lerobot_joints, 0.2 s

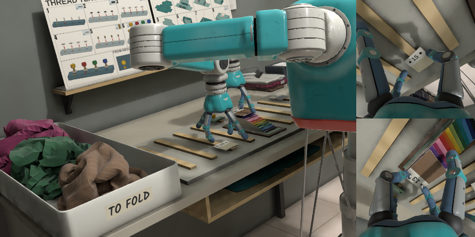R joints 80 32 -75 95 83 -87 0, 438 -66 74, 0 -1 -100, 19 98 -1, 42, tips 0 -27 123, 77 0 121, 0 28 123, -76 0 121. L joints 85 46 -90 117 -97 73 -13, 369 126 53, 0 -1 -100, -21 -98 1, 58, tips 0 35 123, 96 0 109, 0 -36 123, -95 0 110. Torso joints 417. Base. Camera -318 1101 456, 63 -73 -27, -77 -62 -13
{"right_j1.pos": 80.3, "right_j2.pos": 31.8, "right_j3.pos": -75.0, "right_j4.pos": 95.1, "right_j5.pos": 82.9, "right_j6.pos": -86.5, "right_j7.pos": -0.3, "right_grip.pos": 33, "right_thumb_x.pos": 0.0, "right_thumb_y.pos": -27.2, "right_thumb_z.pos": 123.0, "right_index_x.pos": 77.1, "right_index_y.pos": 0.0, "right_index_z.pos": 121.4, "right_middle_x.pos": 0.0, "right_middle_y.pos": 27.7, "right_middle_z.pos": 122.9, "right_ring_x.pos": -75.6, "right_ring_y.pos": 0.0, "right_ring_z.pos": 121.4, "left_j1.pos": 84.9, "left_j2.pos": 45.6, "left_j3.pos": -89.5, "left_j4.pos": 117.2, "left_j5.pos": -96.7, "left_j6.pos": 72.7, "left_j7.pos": -12.6, "left_grip.pos": 46, "left_thumb_x.pos": 0.0, "left_thumb_y.pos": 35.5, "left_thumb_z.pos": 123.5, "left_index_x.pos": 96.1, "left_index_y.pos": 0.0, "left_index_z.pos": 108.7, "left_middle_x.pos": 0.0, "left_middle_y.pos": -35.5, "left_middle_z.pos": 123.3, "left_ring_x.pos": -94.9, "left_ring_y.pos": 0.0, "left_ring_z.pos": 109.8, "t1.pos": 416.7, "forward.pos": 0.0, "left.pos": 0.0, "turn_left.pos": 0.0}

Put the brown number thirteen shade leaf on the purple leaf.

{"right_j1.pos": 80.0, "right_j2.pos": 31.6, "right_j3.pos": -75.2, "right_j4.pos": 94.9, "right_j5.pos": 82.5, "right_j6.pos": -86.2, "right_j7.pos": -0.3, "right_grip.pos": 21, "right_thumb_x.pos": 0.0, "right_thumb_y.pos": -13.9, "right_thumb_z.pos": 117.8, "right_index_x.pos": 77.0, "right_index_y.pos": 0.0, "right_index_z.pos": 121.5, "right_middle_x.pos": 0.0, "right_middle_y.pos": 8.1, "right_middle_z.pos": 114.9, "right_ring_x.pos": -75.3, "right_ring_y.pos": 0.0, "right_ring_z.pos": 121.5, "left_j1.pos": 84.9, "left_j2.pos": 45.6, "left_j3.pos": -89.5, "left_j4.pos": 117.2, "left_j5.pos": -96.7, "left_j6.pos": 72.7, "left_j7.pos": -12.6, "left_grip.pos": 46, "left_thumb_x.pos": 0.0, "left_thumb_y.pos": 35.4, "left_thumb_z.pos": 123.6, "left_index_x.pos": 96.4, "left_index_y.pos": 0.0, "left_index_z.pos": 108.5, "left_middle_x.pos": 0.0, "left_middle_y.pos": -36.3, "left_middle_z.pos": 123.4, "left_ring_x.pos": -96.5, "left_ring_y.pos": 0.0, "left_ring_z.pos": 108.9, "t1.pos": 416.7, "forward.pos": 0.1, "left.pos": 0.0, "turn_left.pos": 0.0}
